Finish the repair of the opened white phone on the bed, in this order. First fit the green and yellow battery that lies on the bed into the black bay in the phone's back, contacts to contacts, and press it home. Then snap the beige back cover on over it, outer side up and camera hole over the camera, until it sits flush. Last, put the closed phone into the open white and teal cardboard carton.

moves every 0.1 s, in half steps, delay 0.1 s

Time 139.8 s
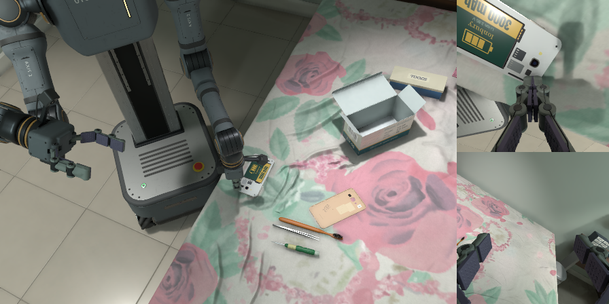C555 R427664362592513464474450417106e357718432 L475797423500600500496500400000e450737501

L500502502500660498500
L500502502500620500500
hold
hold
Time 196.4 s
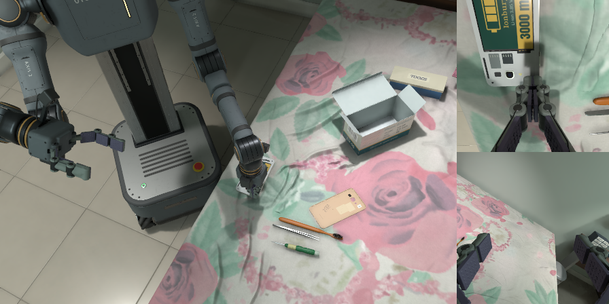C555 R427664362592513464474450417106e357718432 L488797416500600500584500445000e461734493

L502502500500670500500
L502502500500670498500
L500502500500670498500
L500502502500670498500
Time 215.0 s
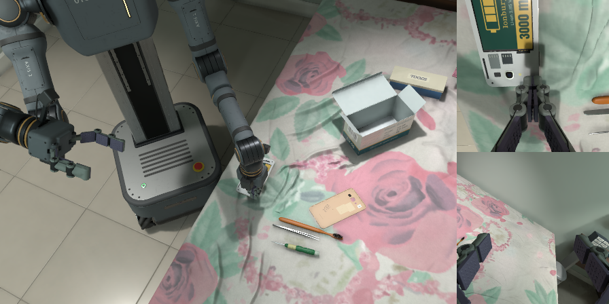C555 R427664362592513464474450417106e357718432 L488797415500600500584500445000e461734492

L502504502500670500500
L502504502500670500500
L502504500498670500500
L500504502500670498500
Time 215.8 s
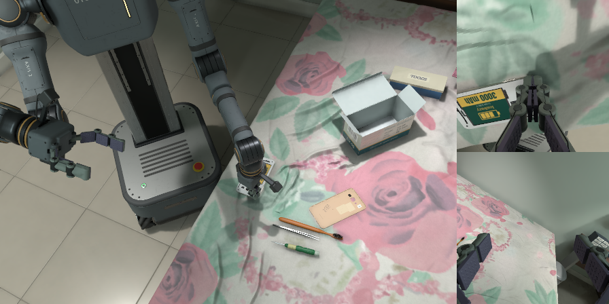C555 R427664362592513464474450417106e357718432 L488797415500600500430500429000e461734492

hold
hold
L502504502
hold
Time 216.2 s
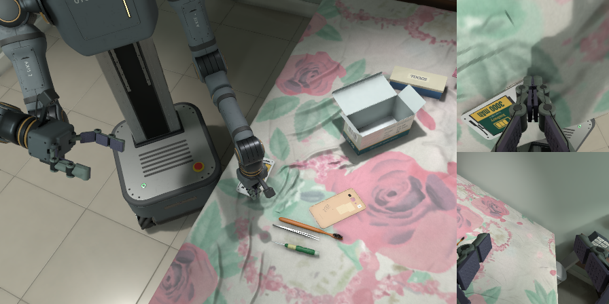C555 R427664362592513464474450417106e357718432 L488797415500600500416500445000e461734492

L502500502500500500540
L504478501500496500540
L511454496500486498540
L524434488501460496540
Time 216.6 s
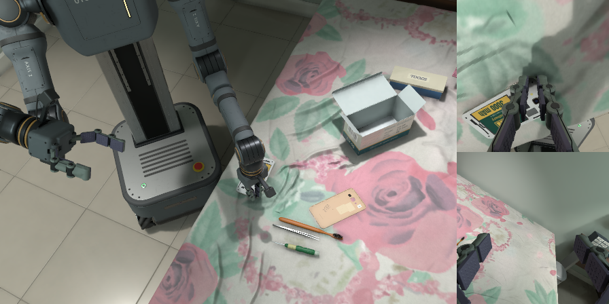C555 R427664362592513464474450417106e357718432 L489796415500600500417500444019e461734492

L535426481499436494540
L546432477499416494540
L551442476499406494540
L554450476499402494527
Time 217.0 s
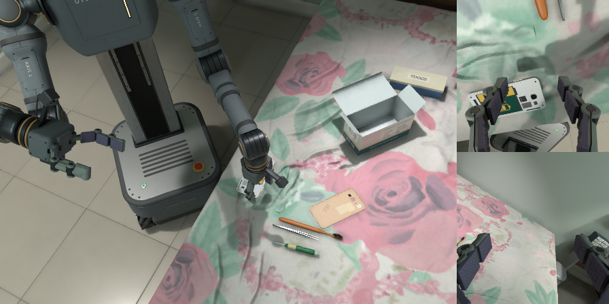C555 R427664362592513464474450417106e357718432 L494786412503600500440502420076e464732490

L554456478499402494500
L554458478497402491500
L554458480495402491500
L552458480495402491500
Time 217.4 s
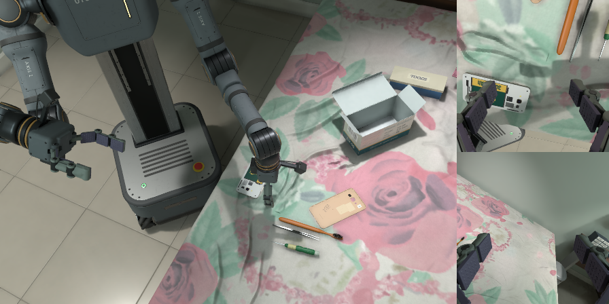C555 R427664362592513464474450417106e357718432 L502780409505600502482503402096e469728484

L552458480493402491500
L552460482493402493500
L551458484493400493500
L551458486491400492500
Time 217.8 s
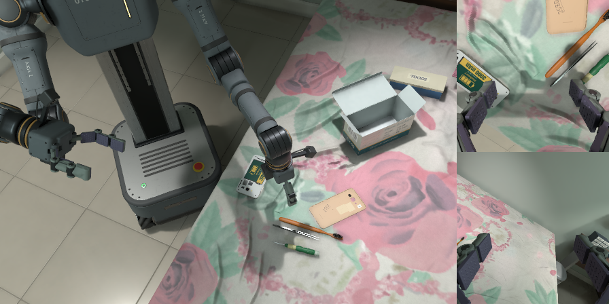C555 R427664362592513464474450417106e357718432 L511773405509600503540499409096e474723479

L553456488491402491500
L551454488491402491500
L550454490491402492500
L548452492489402492500
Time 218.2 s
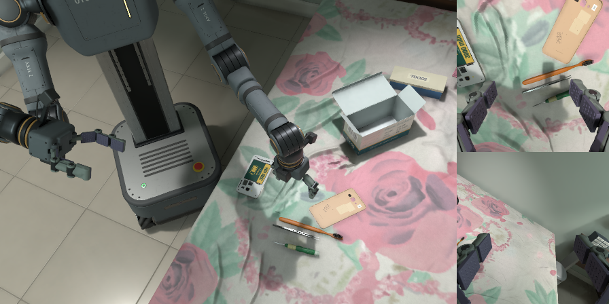C555 R427664362592513464474450417106e357718432 L519767403511599504581493442096e478718475

L548452494489402492500
L546452493487402492500
L547452496487402492500
L547452497487402492500
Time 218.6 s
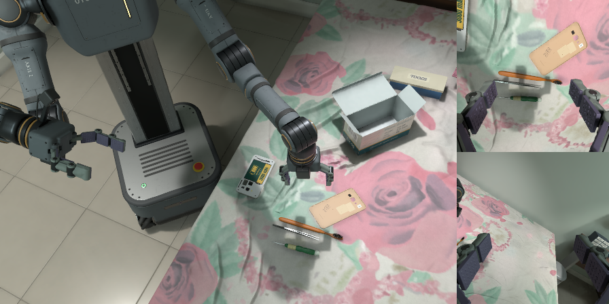C555 R427664362592513464474450417106e357718432 L527760402513599505599487492096e482713472

L545450497487402492500
L543450499487402494500
L542448501487402494500
L542448503487402494500
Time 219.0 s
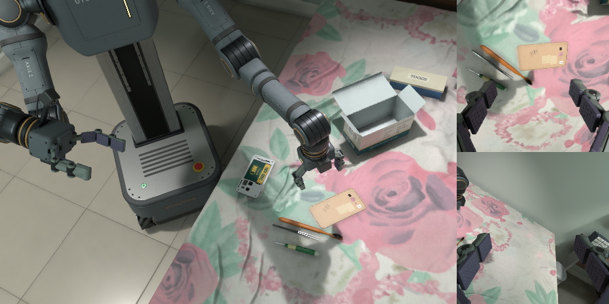C555 R427664362592513464474450417106e357718432 L534753401514599505589485544096e486707469

L540448502487404494500
L540448504487404494500
L539448506485402493500
L537448508485402493500
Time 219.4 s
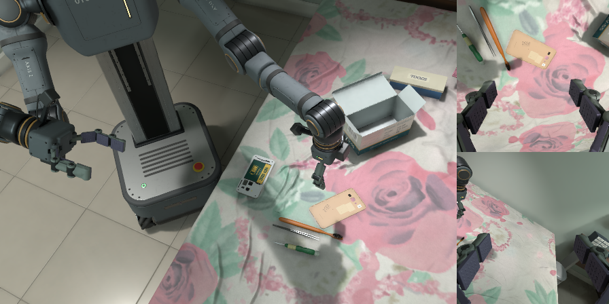C555 R427664362592513464474450417106e357718432 L541745401514599506554487583096e489701467

L537450508485402493500
L535450510487402496500
L533454509487404496500
L529462511487412496500
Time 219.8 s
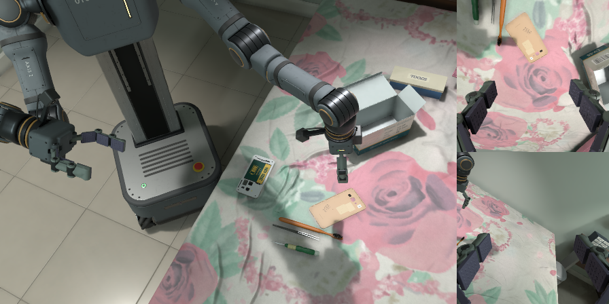C555 R427664362592513464474450417106e357718432 L547738402514599506504494600096e493694465

L527472510488422496500
L519492509490442496500
L511506508494462499500
L503510505
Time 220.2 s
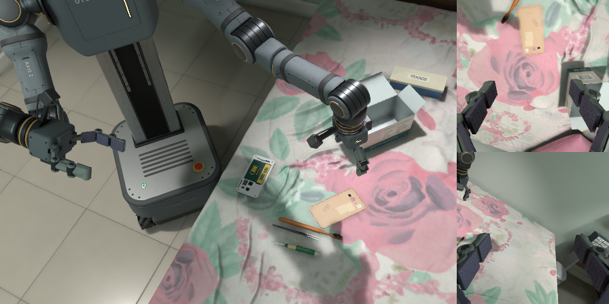C555 R427664362592513464474450417106e357718432 L551734403513599506464500593096e495689465

L499508504
hold
hold
hold
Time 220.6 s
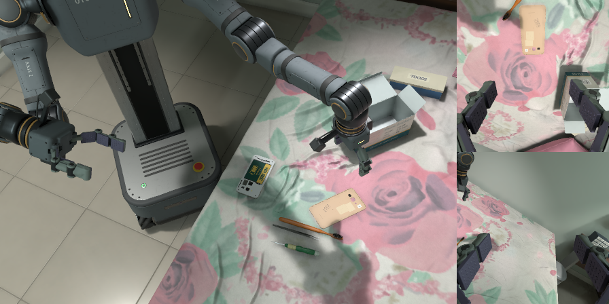C555 R427664362592513464474450417106e357718432 L552736403513599505459500591096e495689465

hold
hold
hold
L495496503
L495496505
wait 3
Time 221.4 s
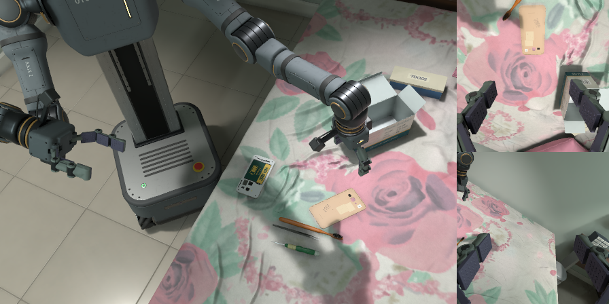C555 R427664362592513464474450417106e357718432 L551736403513599505459500591096e495690465

hold
R498500502 L498500502
R498508502e500508500 L498506502e499504496
R498518502e500520498 L498518502e499514496
R498532502e500534498 L498532502e499530496
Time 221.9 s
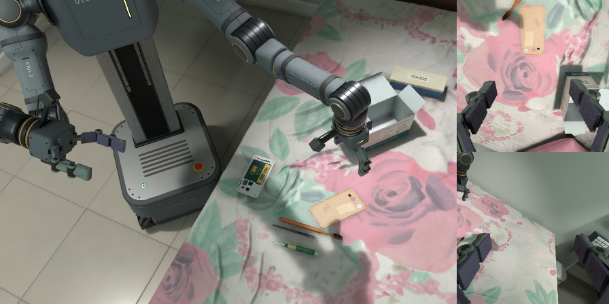C555 R427664362592513464474450417106e356718432 L551736404513599505459500591096e495690465

R498546502e500546498 L498544502e499544496
R498558502e500556500 L498556502e498554498
R498568502e499564504 L497566504e498560498
R498568502e499564504 L497568504e498560498
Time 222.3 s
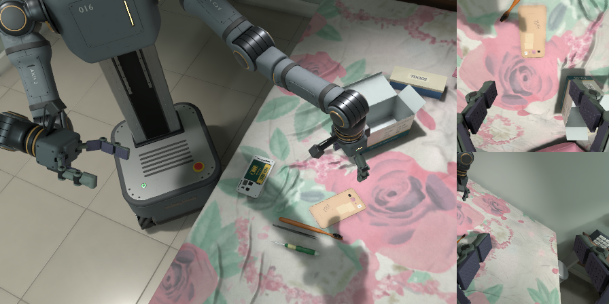C555 R427672362592513464475450417106e356725432 L551744404513599505459500591096e495697465

R498568502e499564504 L497568504e498558498
R498564502e500562502 L496562501e498556498
R498558502e500558500 L496556501e499556496
R498556502e500558498 L496554501e499556496
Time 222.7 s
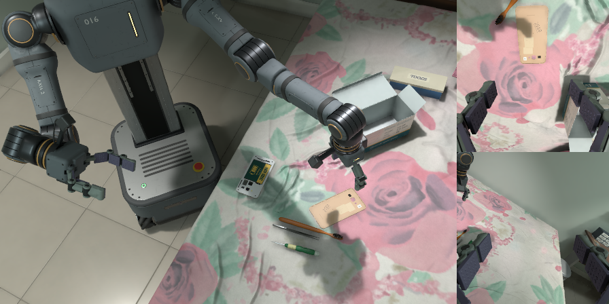C555 R427683362592513464474450417106e356735433 L551755404513599505459500591096e495706465

R498556502e502558498 L497556504e499556496
R498558502e500558498 L497558504e498556498
R498558502e500558500 L497558504e498556498
R498556502e500556498 L498554502e499554496
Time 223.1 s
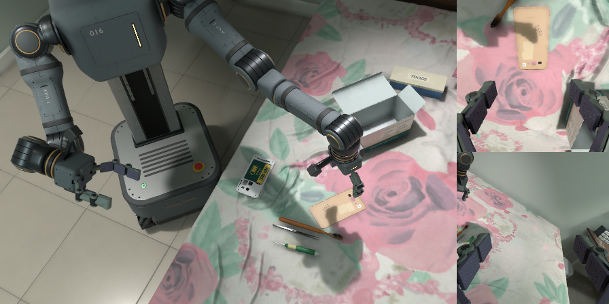C555 R427691362592513464474450417106e356744433 L551763404513599505459500591096e495716465

R498556502e502558498 L498554502e499554496
R498558502e502560498 L498556502e499556496
R498560502e502560500 L498560502e498558498
R498560502e500560500 L498560502e498558498
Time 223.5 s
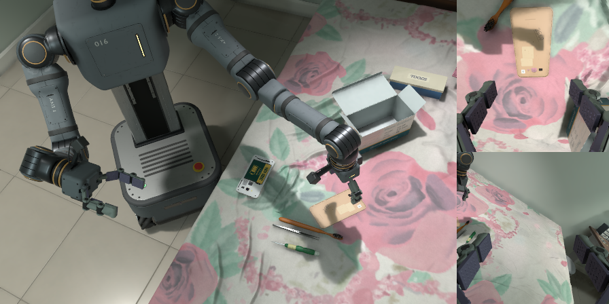C555 R427701362592513464474450417106e356754433 L551773404513599505459500591096e495725465

R498558502e500558498 L498556502e498556498
R498558502e500558498 L497556504e498556498
R498556502e502556498 L497554504e498554498
R498552502e502554498 L497550504e498552498
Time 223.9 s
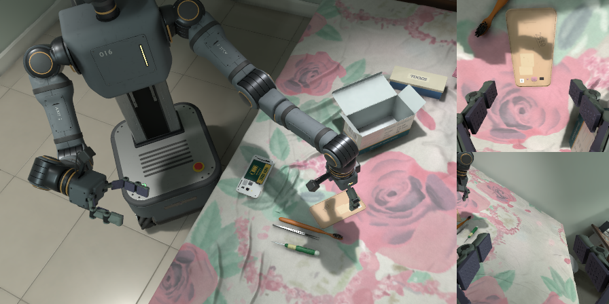C555 R427711362592513464474450417106e356763433 L551783404513599505459500591096e495735465

R498544502e503550494 L498544502e499550496
R498532502e503540492 L498532502e499540496
L498518502
hold
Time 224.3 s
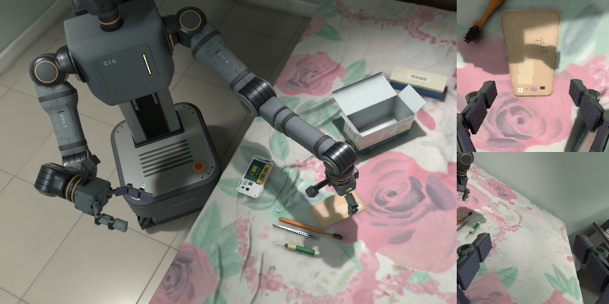C555 R427718362592513464474450417106e356771433 L551790404513599506459500591096e495743465

R498502502
hold
hold
L500508502
L500518500
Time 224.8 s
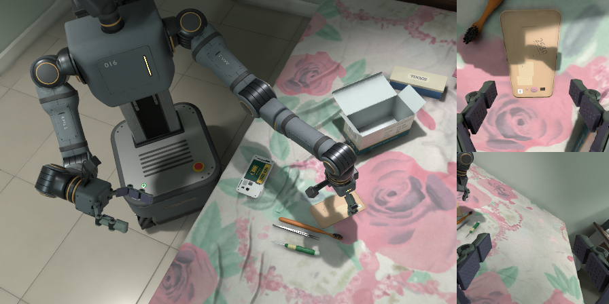C555 R427718362592513464474450417106e356773432 L551790404513599505459500591096e495745465

L500532500
L500540500
L498542502
L498538502
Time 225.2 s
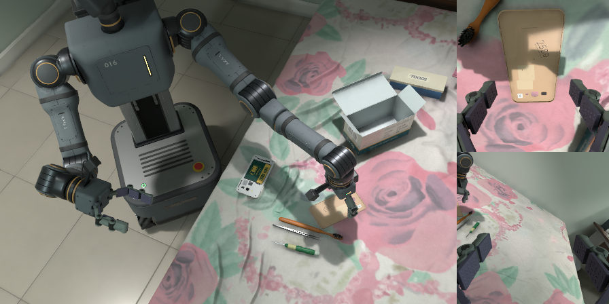C555 R427719362592513464474450417106e356773432 L552795403513599506459500591096e495745465

L498528502498500502500
L498518502
L498510502
hold
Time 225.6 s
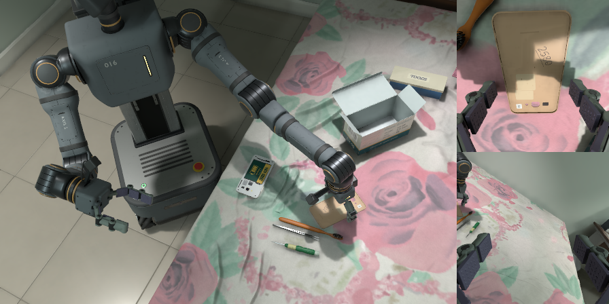C555 R427719362592513464474450417106e356773432 L552800403512599505459500591096e495745465

hold
L498498502500500498479
hold
hold
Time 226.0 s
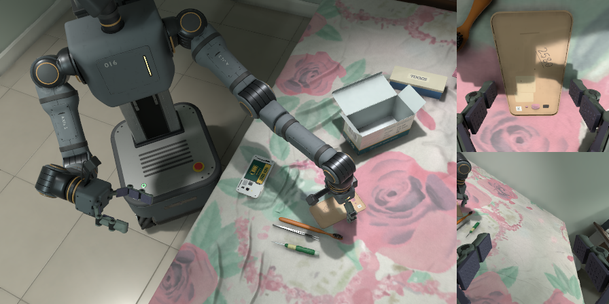C555 R427719362592513464474450417106e356773432 L552801403512599505459501591096e495745465

hold
hold
hold
hold
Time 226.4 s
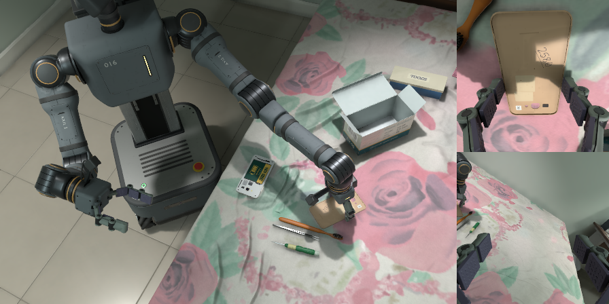C555 R427719362592513464474450417106e356773432 L552800403513599505459501591079e495745465

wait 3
R500494500 L500496502
R500486500e502488498 L500488502e500484498
R500472502e502474498 L500474502e500470498
R498456502e500458500 L497456504e500454498
R497440504e500444498 L497438504e500442498
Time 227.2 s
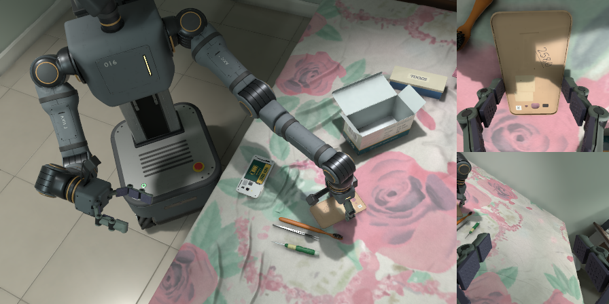C555 R427717362592513464474450417106e357771432 L552800403513599505459500591079e495744465

R498428502e503434494 L495426503e500436498
R498428502e503432494 L497426504e500432498
R498428502e503434494 L497428504e501432496
R498434502e501438496 L497434504e501432496
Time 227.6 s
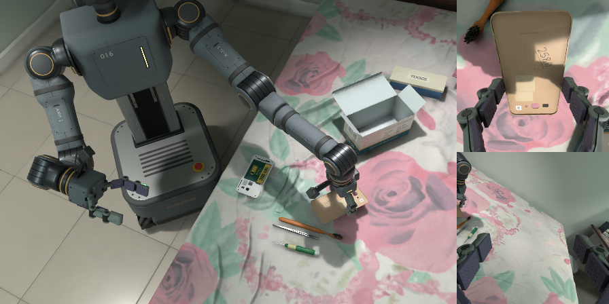C555 R427707362592513464474450417106e357762432 L552789403513599505459501591079e495735465

R498436502e500440498 L498436502e501434496
R498440502e500440500 L498438502e501436496
R498440502e500442500 L498438502e499436496
R498442502e500442500 L495440503e499436496
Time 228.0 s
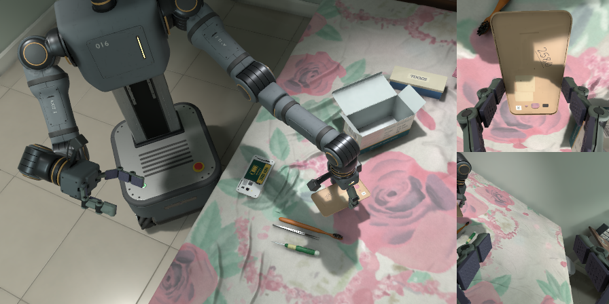C555 R427698362592513464474450417106e357752431 L552781403513599505459501591079e495726465

R498442502e500442500 L495440503e499436496
R498440502e500440500 L495438503e500434498
R498438502e500438500 L497436504e501432496
R498440502e500440500 L498438502e501432496
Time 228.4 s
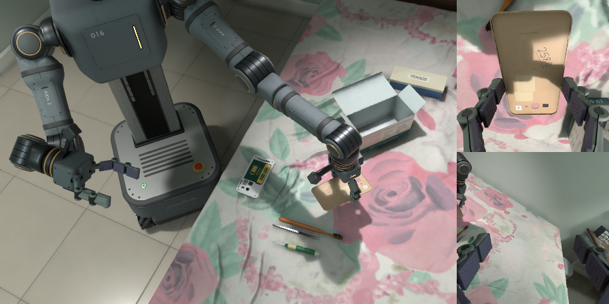C555 R427690362592513464475450417106e357743432 L552772403513599505459500591079e495717465

R498446502e499444504 L497446504e499434496
R498460502e499456506 L497460504e499444496
L497474504
hold
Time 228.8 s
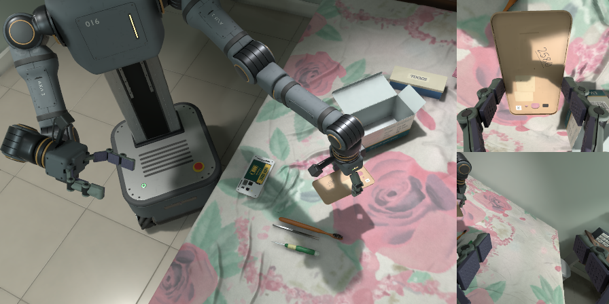C555 R427680362592513464475450417106e357735432 L552762403513599505459501591079e495707465

hold
hold
hold
R505514493504498503494 L478494488497500504500
R515536484511494508500 L456492475495500507500
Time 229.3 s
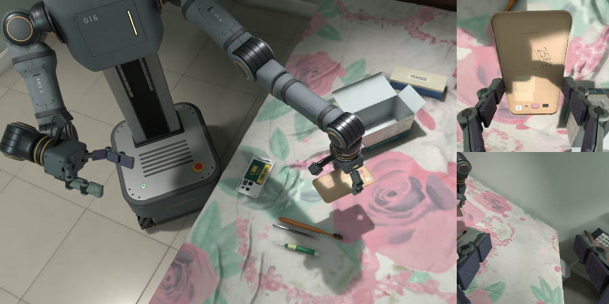C555 R427679362592513464474450417106e356733433 L552761403513599505459501591079e495706465

R531570473520488513500 L419488450492500513500
R544600467527482519500 L391484436489502516500
R555622470533476524500 L370480428487502520500
R560634481534472526500 L358476428486504524500
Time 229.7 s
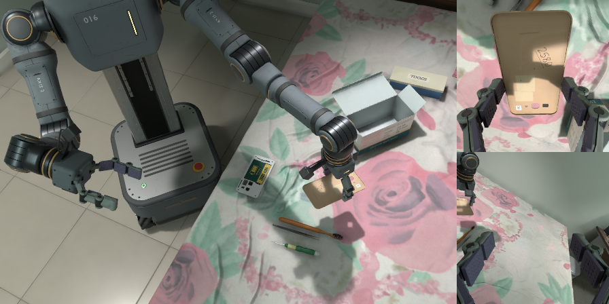C555 R431688358593521470482456412100e359731432 L542760397508600501459502591079e492707463

R563638500536468526500 L351472433488504526500
R562640518536466526500 L348468439487506528500
R561636536537462524500 L345464446489506529500
R559628550537462522500 L343462454491506529500
